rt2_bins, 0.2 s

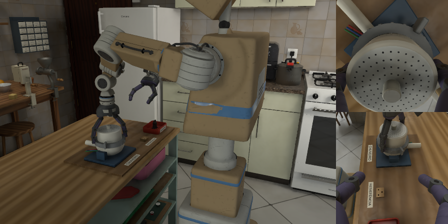R 425 -127 200, 8 78 -61, 99 -10 0, 84, tips 0 -51 146, 0 50 146. L 450 90 92, 0 0 -100, -60 -80 0, 119, tips 0 69 147, 0 -67 147. Base. Camera -201 970 562, 38 -87 -32, -92 -40 0

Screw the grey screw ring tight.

0 128 128 128 128 128 128 84 128 128 128 128 128 128 128 128 128 128 129 99 45 128 128 128 128 128 128 128 128 128
